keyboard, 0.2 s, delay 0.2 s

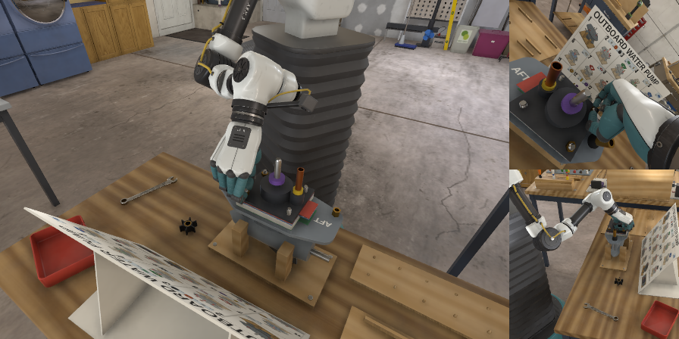R -16 370 401, 0 100 0, -32 0 -95, 2, tips 19 34 105, 18 58 107, 6 43 72, -10 40 64, -21 40 57. Base. Camera 562, 1 61 79, 100 -1 0

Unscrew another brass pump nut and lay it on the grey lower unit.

> q1 z3 thumb 0 -10 4 index -1 10 3 middle 0 0 3 ring 0 -1 1 little -1 0 1
